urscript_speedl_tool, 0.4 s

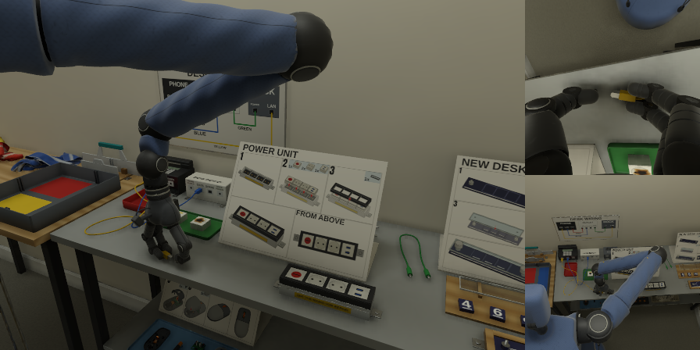R -245 586 843, 11 99 -9, -75 14 64, 42, tips 0 -33 158, 15 32 160, -15 32 160. Base. Camera 593, 0 38 92, 100 0 0

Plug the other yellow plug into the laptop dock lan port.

speedl(in_tool([0.000, -0.017, -0.013, 0.42, -0.01, 0.00]), a=5)
rq_move(185)
set_thumb([0.000, 0.000, 0.000])
set_index([0.000, 0.000, 0.000])
set_middle([0.000, 0.000, 0.000])
set_base([0.000, 0.000, 0.000])
